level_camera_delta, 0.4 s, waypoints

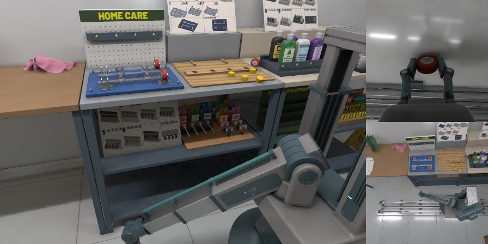R -218 1173 695, 0 100 0, 92 0 39, 48. Base. Camera 1202, 1 49 87, 100 -1 0

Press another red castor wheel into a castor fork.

R500489500500500500490 B500500500
